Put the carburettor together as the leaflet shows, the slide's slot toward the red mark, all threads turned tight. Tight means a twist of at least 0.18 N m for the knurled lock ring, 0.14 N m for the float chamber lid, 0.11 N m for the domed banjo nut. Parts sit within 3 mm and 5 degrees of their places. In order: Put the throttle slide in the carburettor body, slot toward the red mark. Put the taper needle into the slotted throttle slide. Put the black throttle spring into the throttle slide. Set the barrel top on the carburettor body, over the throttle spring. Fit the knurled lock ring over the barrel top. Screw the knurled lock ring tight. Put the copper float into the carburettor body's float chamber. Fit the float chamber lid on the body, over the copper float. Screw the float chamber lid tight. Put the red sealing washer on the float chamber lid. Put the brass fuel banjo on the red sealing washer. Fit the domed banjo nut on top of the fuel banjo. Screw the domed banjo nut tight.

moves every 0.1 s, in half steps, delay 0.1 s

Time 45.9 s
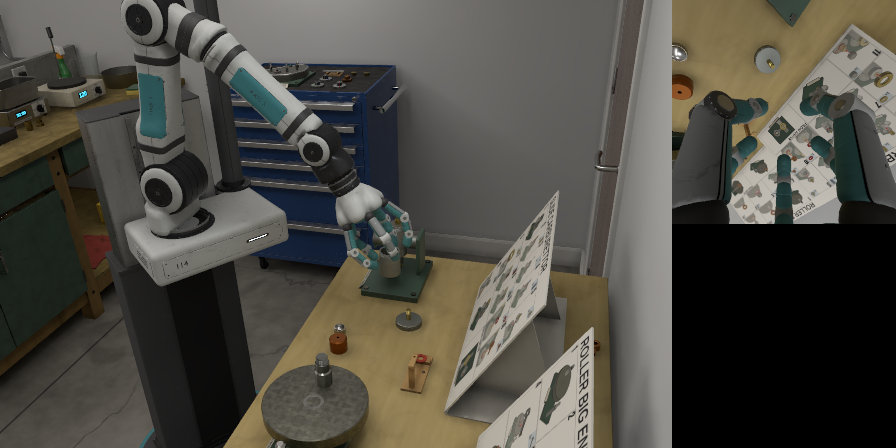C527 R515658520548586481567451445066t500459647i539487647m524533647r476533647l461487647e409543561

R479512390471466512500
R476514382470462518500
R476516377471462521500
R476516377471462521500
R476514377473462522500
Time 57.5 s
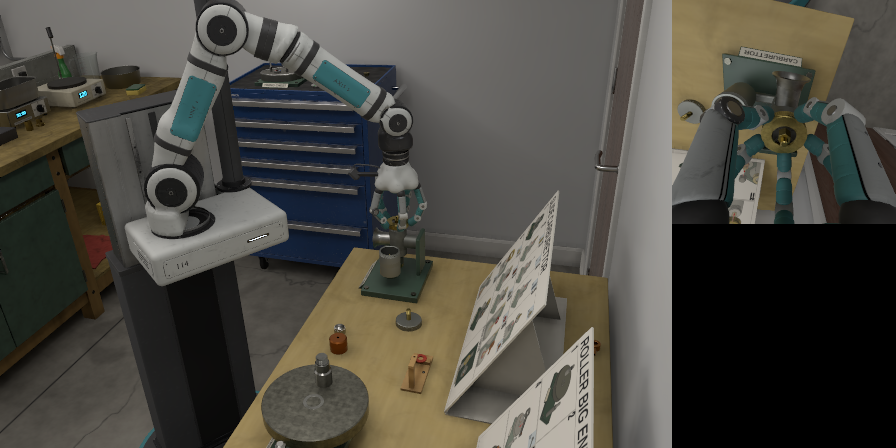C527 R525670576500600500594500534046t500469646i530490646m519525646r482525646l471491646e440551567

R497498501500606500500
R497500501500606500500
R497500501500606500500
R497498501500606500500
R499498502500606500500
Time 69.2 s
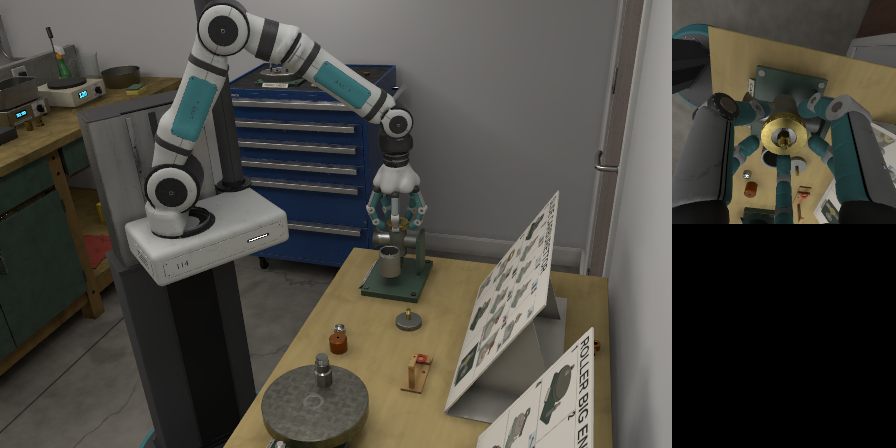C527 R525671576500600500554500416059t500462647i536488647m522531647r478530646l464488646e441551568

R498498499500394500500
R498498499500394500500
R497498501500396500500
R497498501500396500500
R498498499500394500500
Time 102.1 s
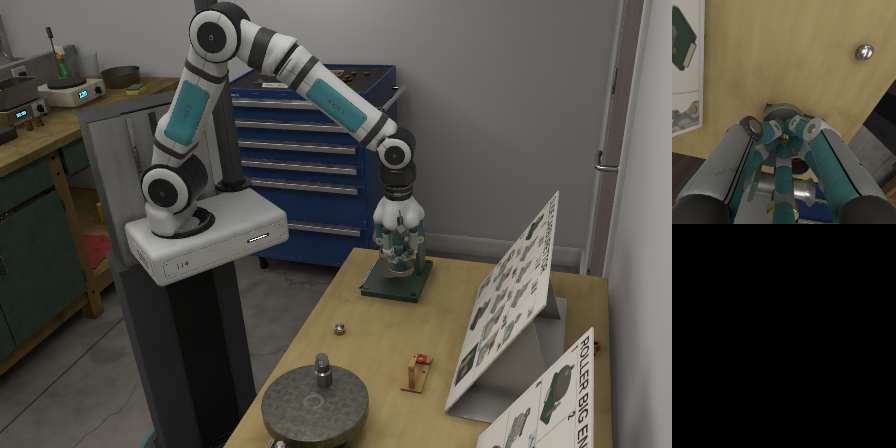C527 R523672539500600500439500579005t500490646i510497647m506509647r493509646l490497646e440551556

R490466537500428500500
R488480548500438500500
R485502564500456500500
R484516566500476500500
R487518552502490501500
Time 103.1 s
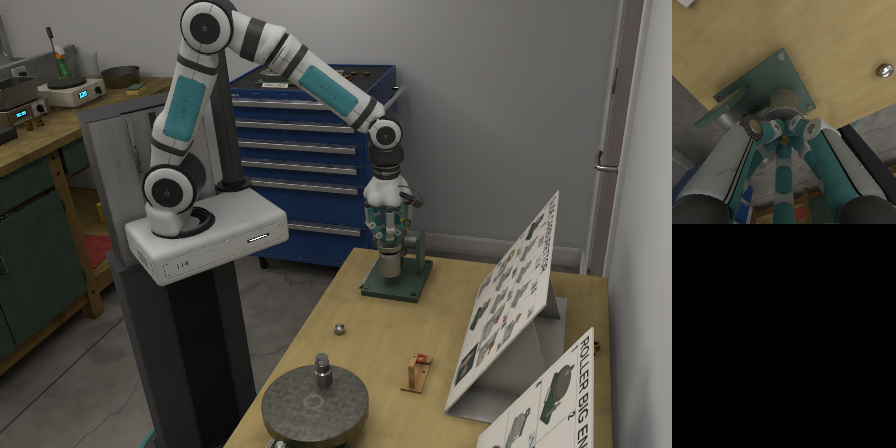C527 R519670559500600500404500528005t500490646i510497647m506509647r493509646l490497646e435549562

R500500500
R498504499i488504493m493489493l512504493
R498506499
R498506499
R498506499
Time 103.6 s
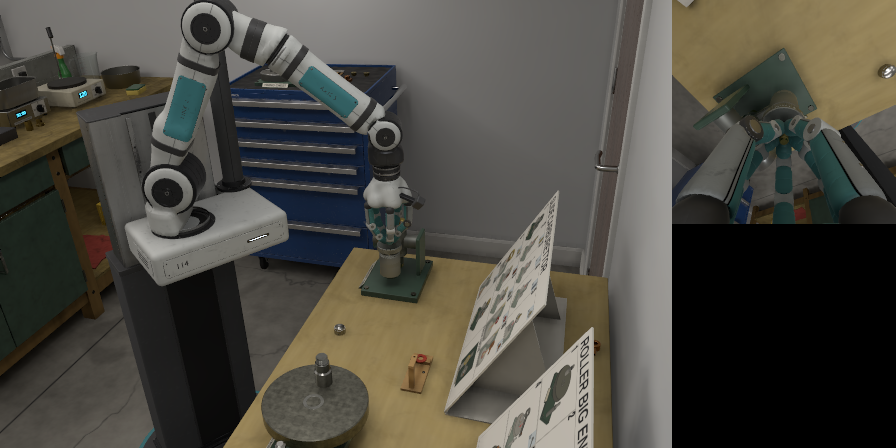C527 R519671559500600501404500527005t500490646i510497647m506508647r493509646l490497646e436549562

R496506498
R496506498
R497506501
R497504501
hold
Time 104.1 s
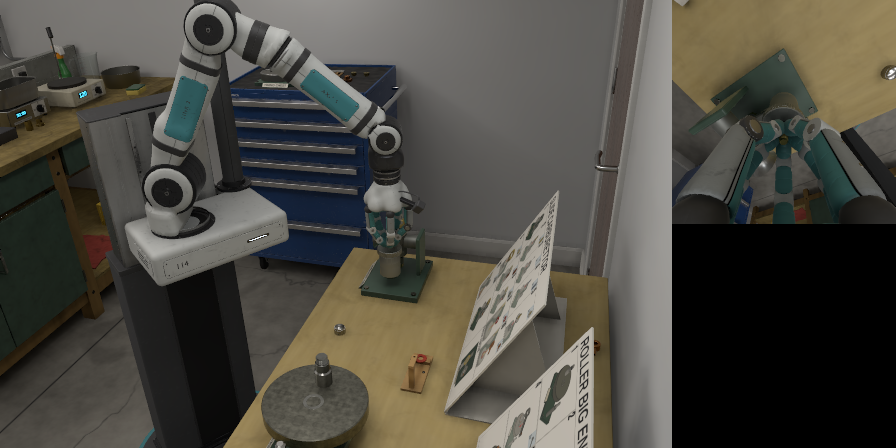C527 R519673558500600501404500528005t500490646i510497647m506508647r493509646l489497647e437549562

hold
R497502501500544500500
R497502501500586500500
R497502501500604500500
R496502500500606500500
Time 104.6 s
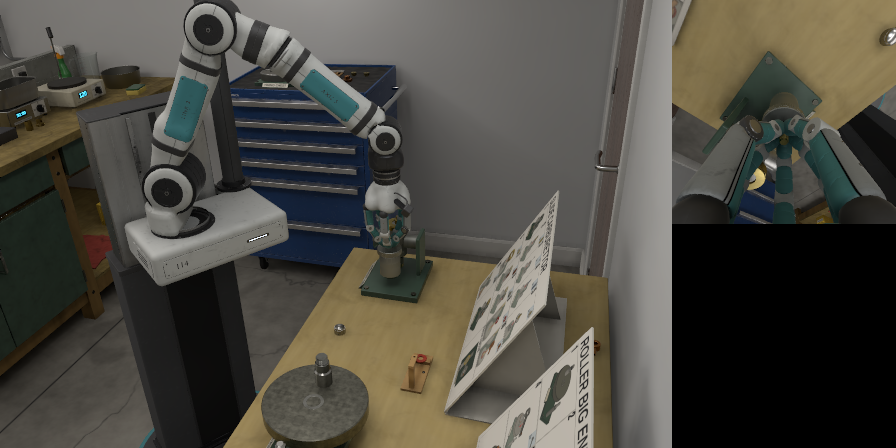C527 R519673559501600500422500562005t500490646i510496647m507508647r494509646l490497646e437549562

R496502500500606500500
R497502501500606500500l512502493
R497502501500608500500
R497502501500608500500
R497502501500606500500
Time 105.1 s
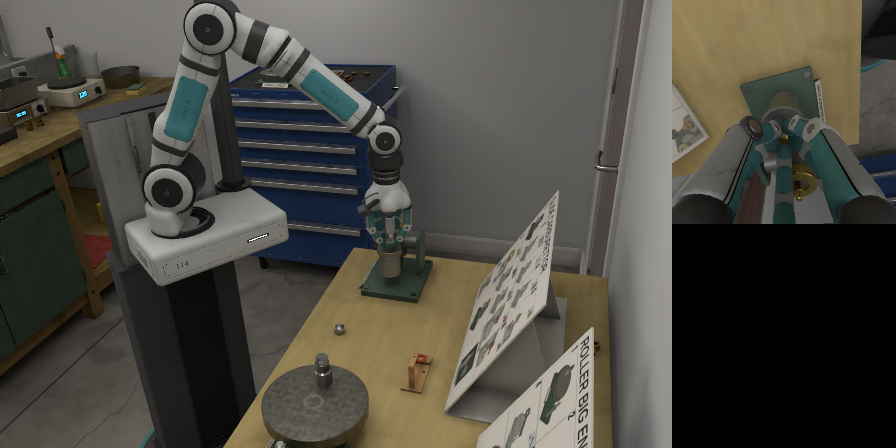C527 R519673559501600500508500600005t500490646i510496647m507508647r494509646l490497646e437549562

R497502501500606500500
R497502501500606500500
R497502501500606500500
R497502501500606500500i488506493m491490493r506489493l513502493
R497502501500608500500
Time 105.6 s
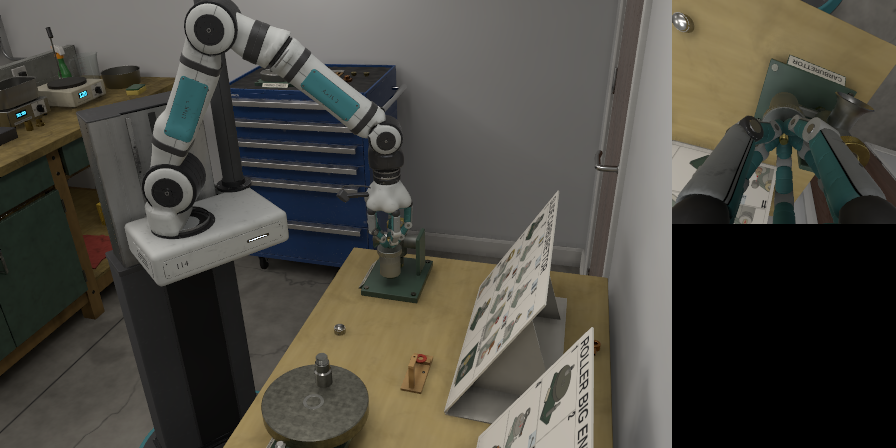C527 R519673559500600499581500558005t500490646i510496647m507508647r494509646l490497646e437549562

R497502501501608498500
R497502501501606498500
R498502499500606500500
R498502499502606501500
R498502499500606500500
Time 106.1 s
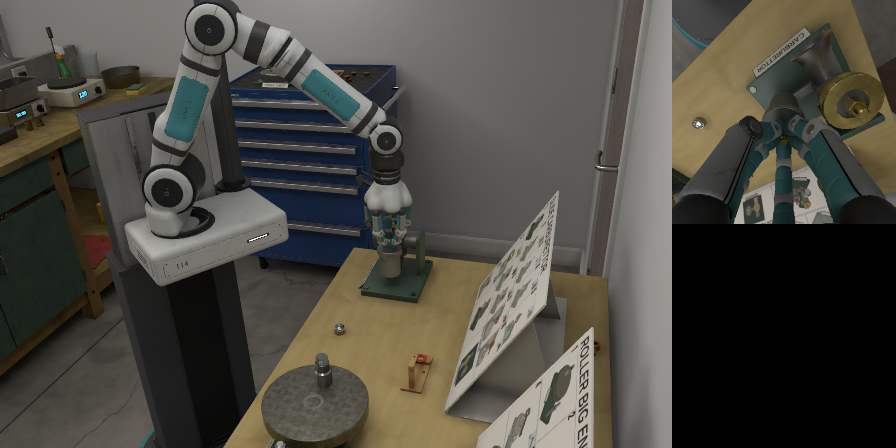C527 R519673559500600499594500466005t500490646i509496647m506508647r494508646l490497647e437550562

R498502499500606500500
R497502501500606500500
R498502499500608500500
R498502499500608500500
R498502499500606500500
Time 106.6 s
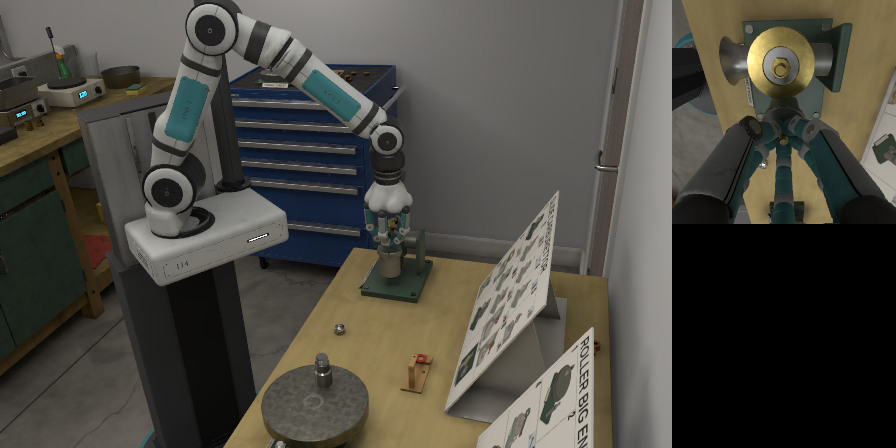C527 R519673559499600500515500401005t500490646i509497647m506508647r494508646l490497647e438550562

R498502499500606500500
R498502499500606500500
R498502499500608500500
R498502499500608500500
R498502499500606500500
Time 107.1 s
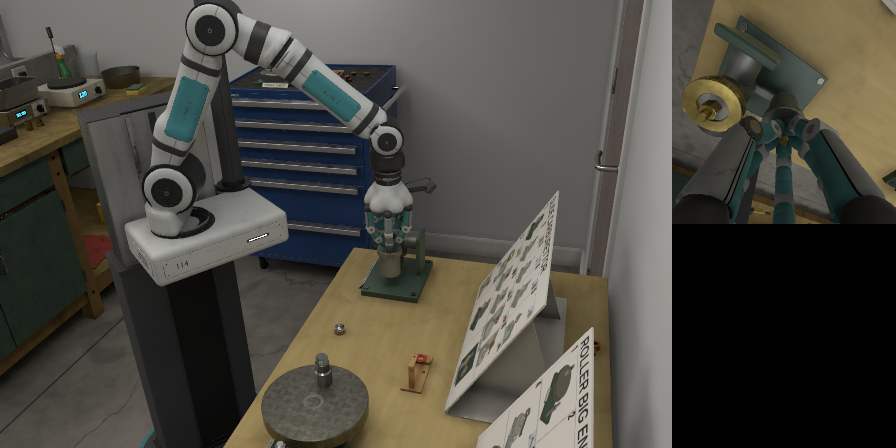C527 R519673559499600501427500432005t500490646i509497647m506508647r493509646l490497647e438550562

R498502499500598500500
R498502499498564499500
Ri489507492m491490492r506489493l513502492
hold
hold
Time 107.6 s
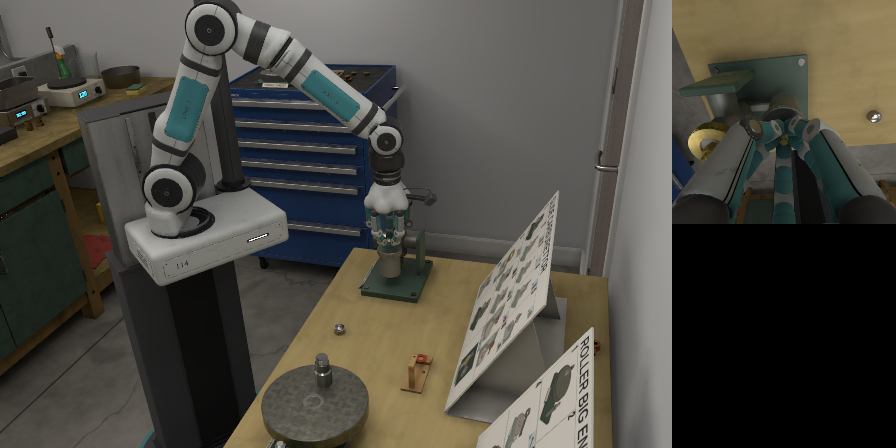C527 R519673559500600500402500482005t500490646i509497647m506508647r493509646l490497647e437550562

R498498499
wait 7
Rt500506496i493504495m493493495r505492495l509502495
Rt500501499i499501499m497498499r502498499l502501499
Rt500499500i501500500m499500500r501500500l499500500
Rt500499500i502500500m499501500r500501500l499500500
Rt500499500l499499500
Rm500501499r500501499
Rt500497500i503499500m502503499r498502499l497499499
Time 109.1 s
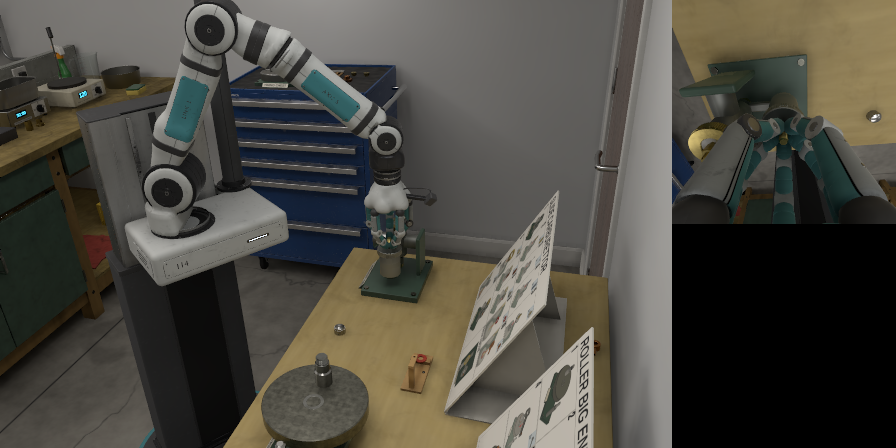C527 R519673558500600500402500482009t500488647i512497647m506510648r492510647l487496647e437550562

Rt500496500i504499500m503504499r497504499l496498499
hold
Ri502499500r499502500l498499500
R497498501500490500500m501500500
R497498501500452500500
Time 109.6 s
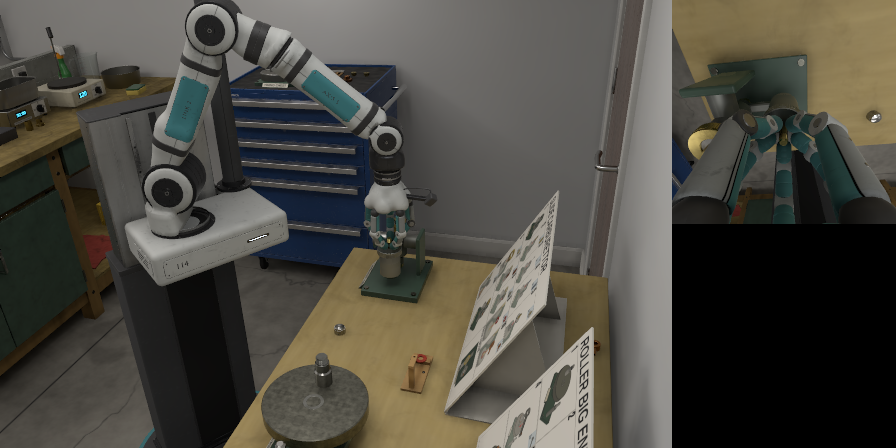C527 R519673558500600500402500481017t500484647i516495647m509514647r490514646l484495646e437550562

R497498501501414498500
R497498501501398498500
R497496501500394500500
R497496501500392500500
R497498501500392500500
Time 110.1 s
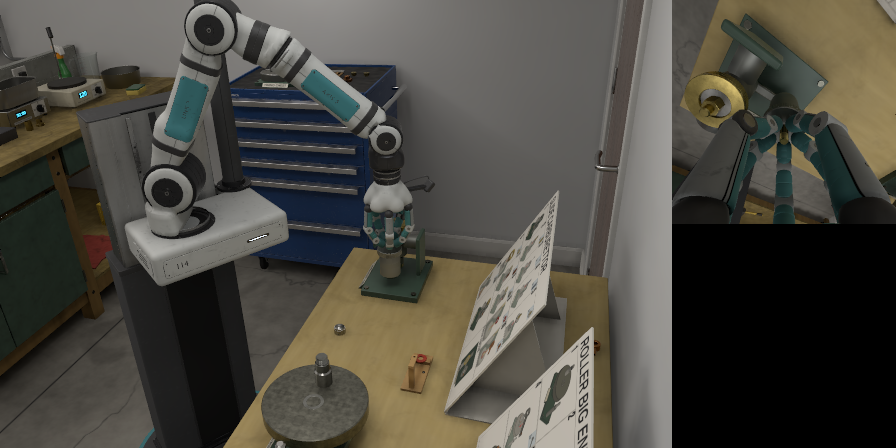C527 R519673559500600500446500416017t500484647i516495647m509513647r490514646l484495646e437550562

R496498498500394500500
R498498499500394500500
R498498499500394500500
R497498501500394500500
R497498501500392500500
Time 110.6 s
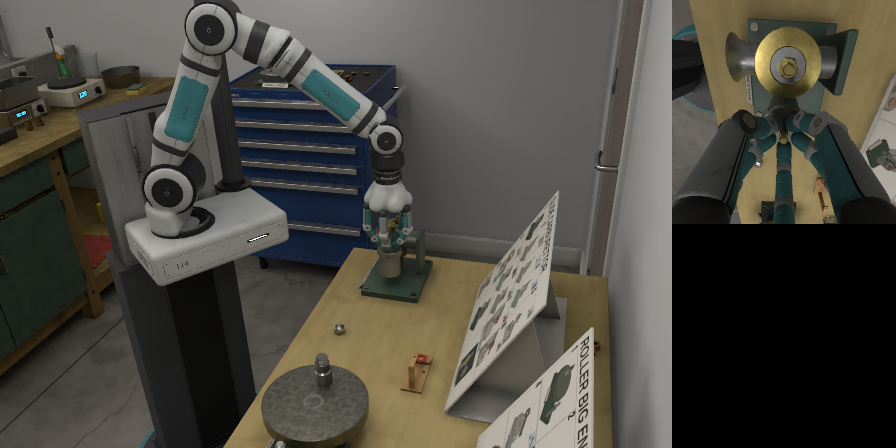C527 R519673559500600500532500405017t500484647i516495647m509513647r490514646l484495646e437550562

R497498501500392500500
R498498499500394500500
R498498499500394500500
R498498499500394500500
R497500501500392500500
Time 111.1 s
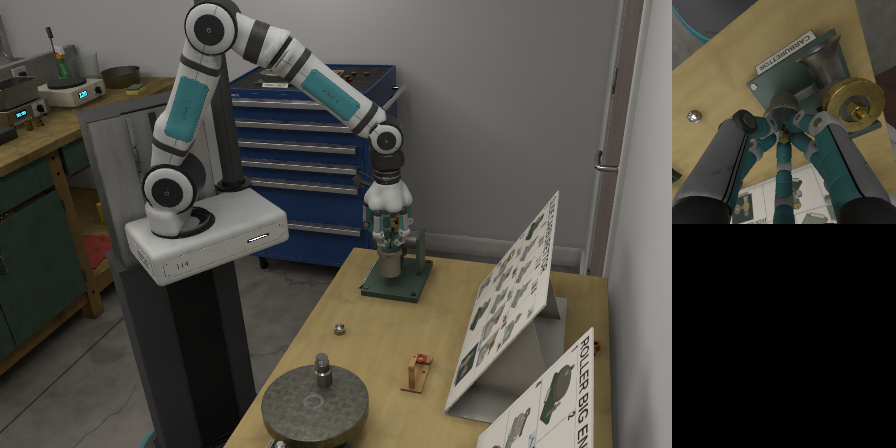C527 R519673559500600500599500484017t500484647i516495647m509513647r490514646l484495646e437550562

R497500501500392500500
R497498501500394500500
R498498499500394500500
R498498499500394500500
R497498501500392500500
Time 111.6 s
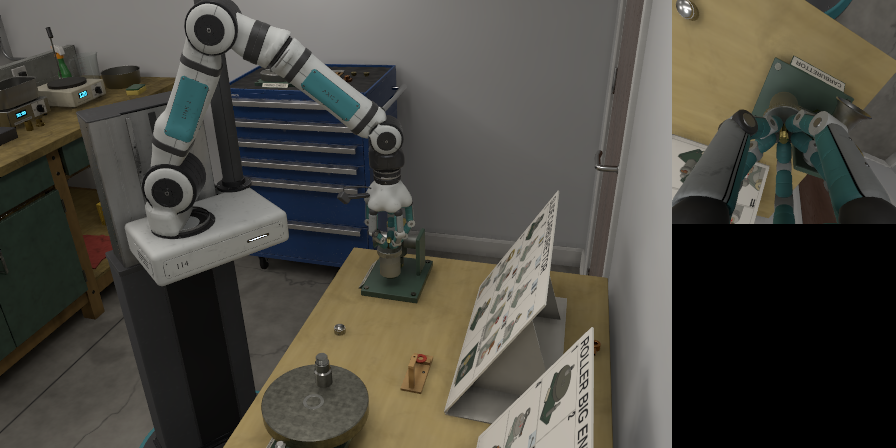C527 R519673559500600500568500574017t500484647i516495647m509513647r490514646l484495646e437550562

R497498501500392500500
R496498500500394500500
R496498498500404500500
R498498499500442500500
R498498499500480500500
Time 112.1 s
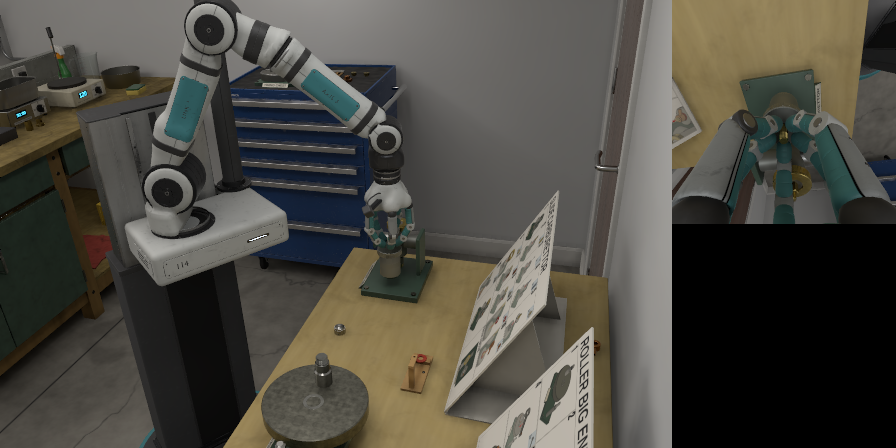C527 R519673559500600500482500598017t500484647i516495647m509513647r490514646l484495646e437549562

R497498501
R497498501501500498500
hold
hold
Rt500502500i498501500m499498500r501499500l501501500
Rt500505500i495501500m497496500r502497500l504501500
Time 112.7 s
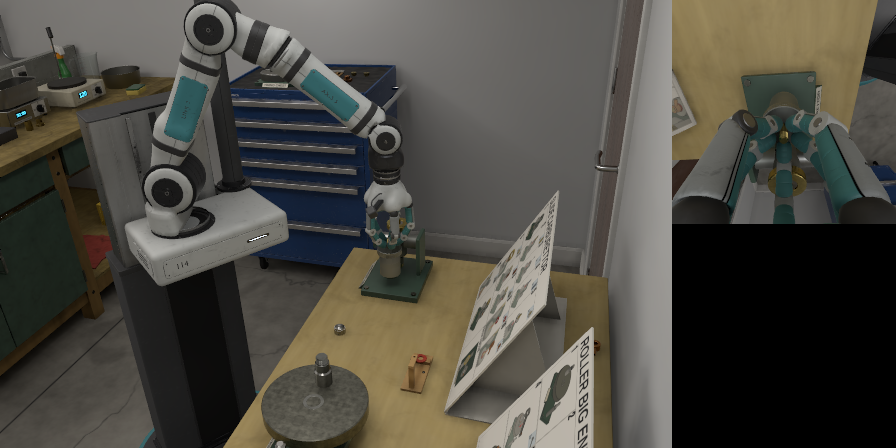C527 R519673559500600500479500598017t500484647i516495647m509513647r490514646l484495646e437549562

Rt500505500m497496500
Rt500505500i494502500m497495500r502496500l504501500
Rt500505499i494502499m497495499r503496500l504502500
Rt500500499i496501499m498496499l504502500
Ri499500499m500499499r503496500l505502500
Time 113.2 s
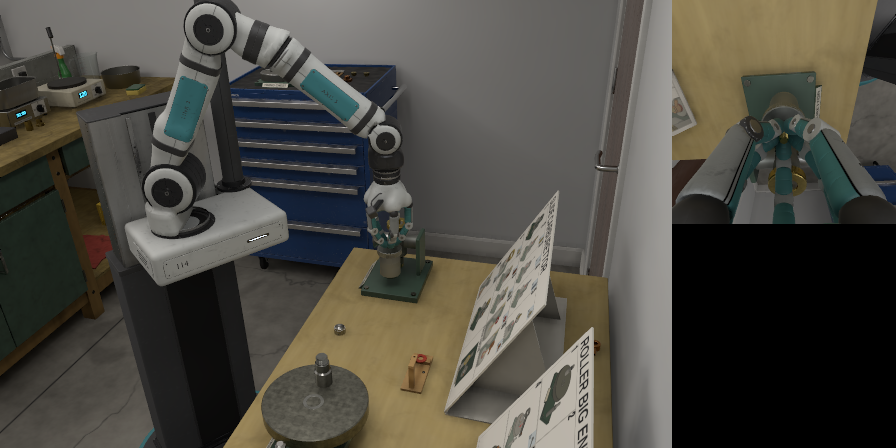C527 R519673559500600500479500598008t500489647i511497648m507509648r492510647l488496647e437549562

Rt500503498i495502497m497496497r502498498l503501498
Rt500508497i490503495m494492495r504495496l507502496
Rt500509496i488504493m493490494r505493494l509503494
R498498499500510500500t500508497
R498498499500548500500
R498498499500586500500
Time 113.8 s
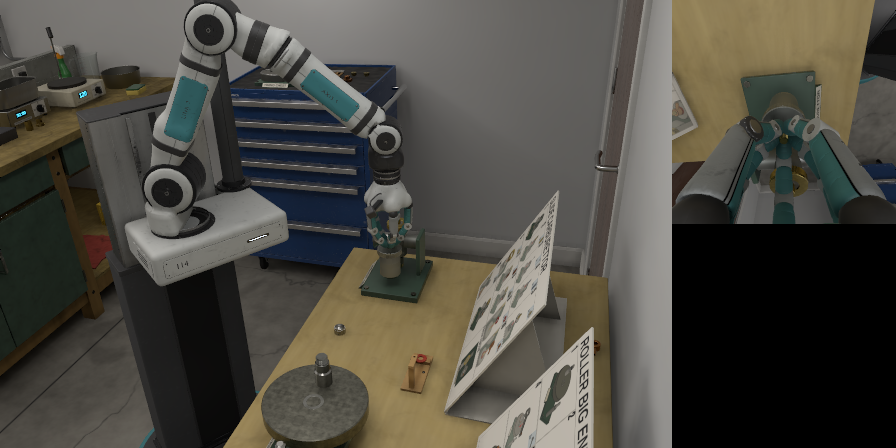C527 R519673559500600500486500599005t500490647i510497647m506509647r494509646l489497647e437549562

R497498501500604500500t500507496i490504494
R497498501500606500500i489505494m492490493r505492495
R498498499500606500500t500508495i488505493m491489492r505491494l510502494
R498498499500608500500t500509495i487506492m491488491r506490493l511502493
R498498499500608500500i486506491m490488491r506489493l512502493
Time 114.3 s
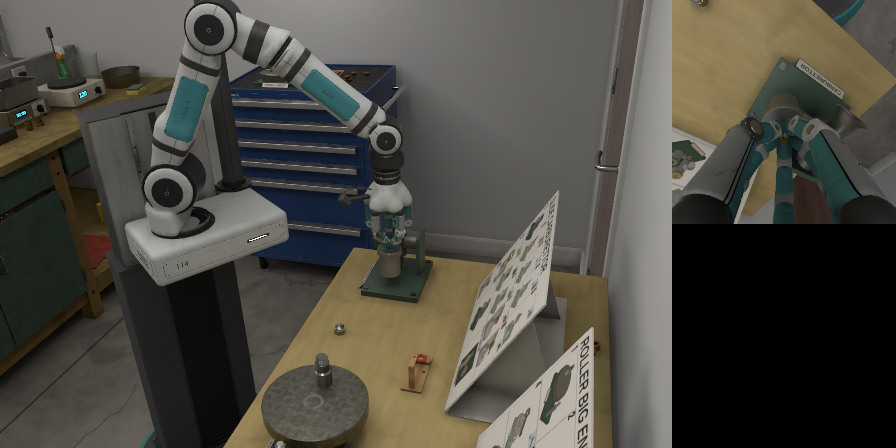C527 R519673559500600500572500569005t500490647i510496647m506509647r494509646l490497646e437549562

R498498499500606500500
R498498499500606500500t500510494l511502493
R498498499500608500500
R498498499500608500500
R498498499500608500500
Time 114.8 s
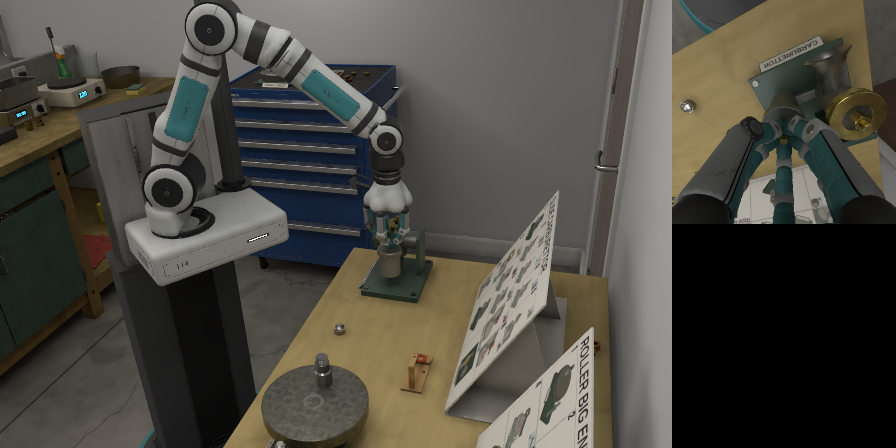C527 R519673559500600500597500477005t500490647i510497647m506508647r494509646l490497646e437550562

R498498499500606500500
R498498499500606500500
R496498498500608500500
R496498498498608499500
R496498500498606499500
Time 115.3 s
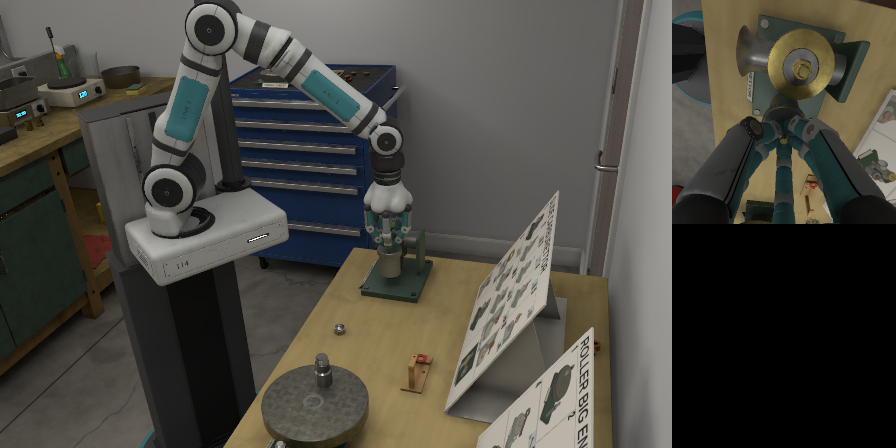C527 R519673559500600501544501410005t500490647i510497647m506508647r494509646l490497646e437550562

R496498500500606500500i486507491r506491494l510503494
R496498500500608500500
R496498500500608500500
R496498500500606500500
R496498500500606500500
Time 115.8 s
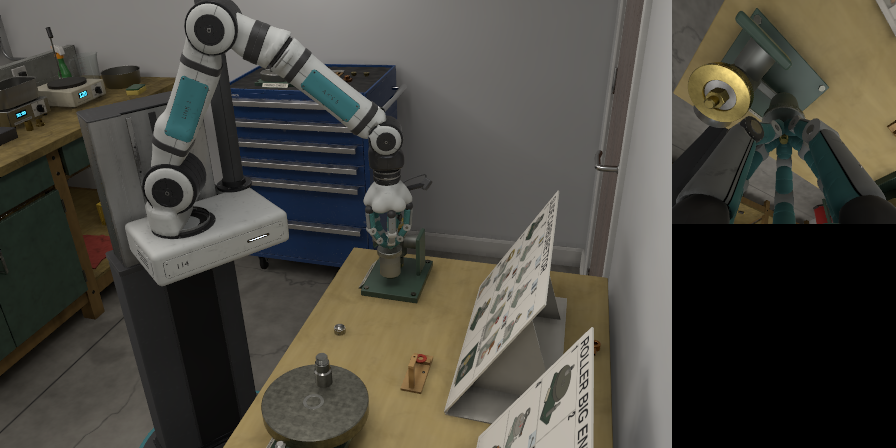C527 R519673559500600500441500420005t500490647i510497647m506508647r494509646l490497646e437549562

R497498501500608500500
R497498501500598500500
R497498501500558500500m489488490r505490494l510502494
R497498501500520500500
Rt500508496i490506494m492491493r503493496l506500497
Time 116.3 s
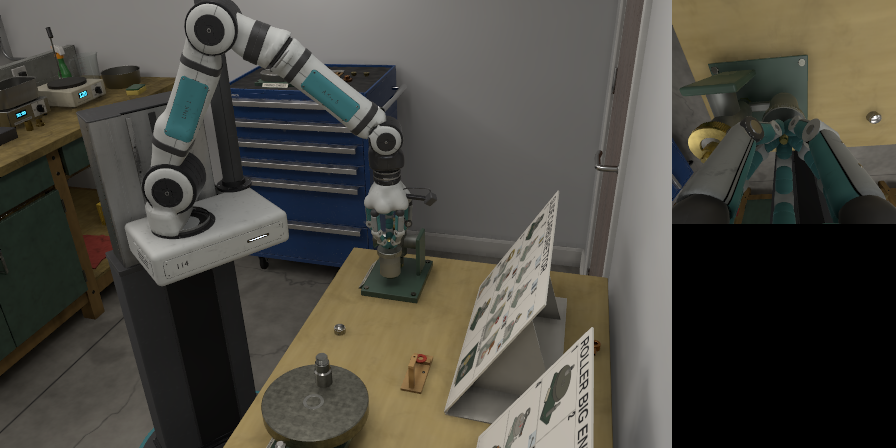C527 R519673559500600500402500482005t500490647i509497647m506509647r493509646l489497646e437550562

hold
Rt500506497i493504496m494494495r502495497l505501498
Rt500502499i498501499m498498499r501498499l502500499
Rt500500499i500499500m500500499r500500499l500500499
Rt500499500m500500499r500501500l499500500
Ri500500499r499500500
Rt500499500i501500499m500501500r499501500l499500500
Rt500497500i503499499m501503500r498502500l497499500
Rt500495499i506498499m503505499r498503499l496499499
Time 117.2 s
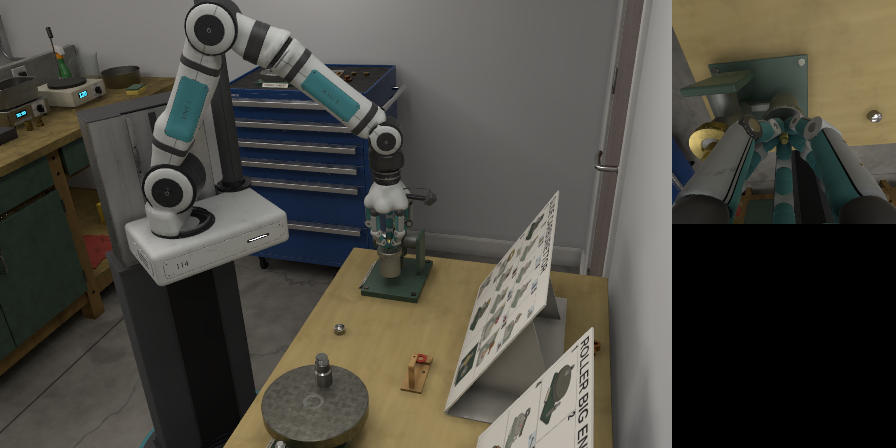C527 R519673559500600500402500482010t500488647i512496647m507511647r492511647l487497647e437550562

Ri505499499m503503499r499502500l498499500
Rt500498500i503499500
R496498498500490500500m501500500
R496498498500452500500i499500500l500499500
R497498501500414500500
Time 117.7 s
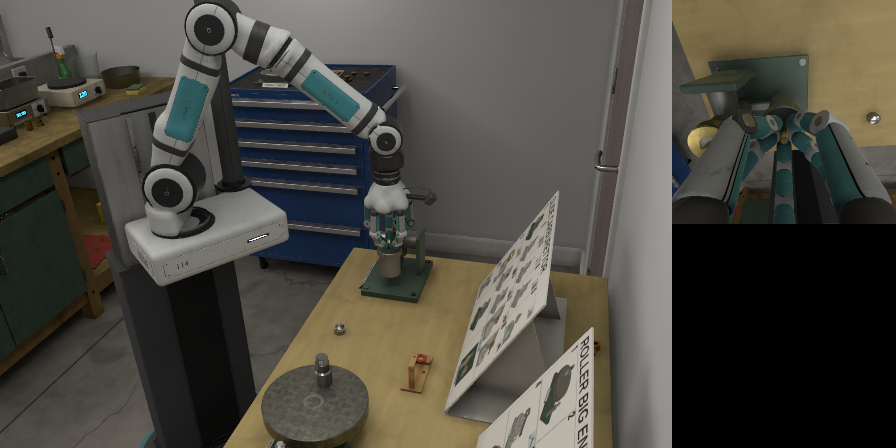C527 R519673559500600500403500475017t500483647i517495647m510514646r491513647l485495647e437550562

R497498501500398500500
R498498499500394500500
R498498499501392498500
R498498499501392498500
R497498501500394500500
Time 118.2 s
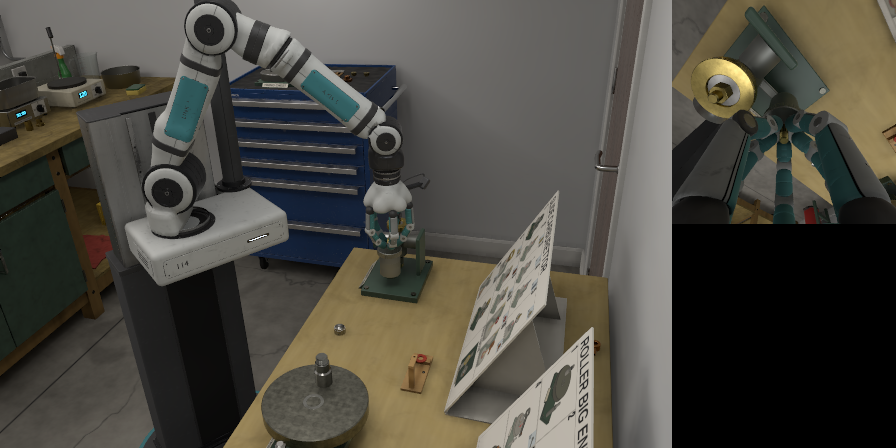C527 R519673559500600500464500407017t500484647i515495646m510514646r491513647l485495647e437550562

R497498501500394500500
R497500501500392500500
R498498499500392500500
R498498499500394500500
R498498499500394500500
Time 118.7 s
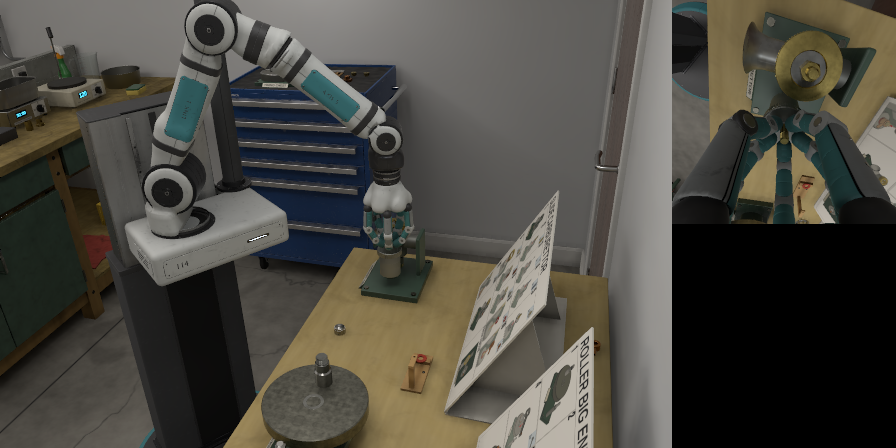C527 R519673559500600500558500419017t500484647i515495646m510514646r491513647l485495647e437550562

R497498501500394500500
R497498501500392500500
R498498499500392500500
R498498499500394500500
R497498501500394500500
